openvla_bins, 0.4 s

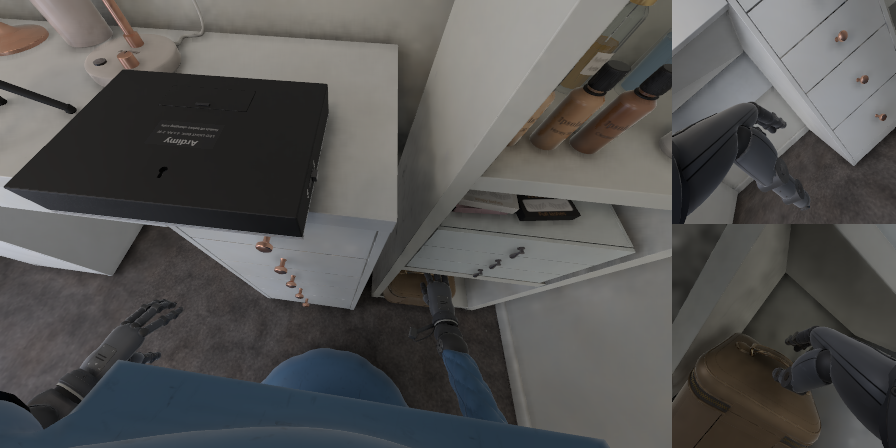R 303 208 769, 6 -1 100, 12 -99 -1, 55, tips 24 47 121, 30 117 119, 6 121 122, -19 121 116. L -415 261 551, 13 13 98, -31 95 -8, 96, tips 17 13 122, 29 -102 125, 6 -107 125, -18 -107 121. Camera 992, 0 -48 -88

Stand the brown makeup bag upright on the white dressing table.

130 108 142 128 128 128 146 128 128 128 128 128 128 128 128 128 128 128 128 128 128 128 128 128 128 255 128 128 128 128 128 128 128 128 128 128 128 128
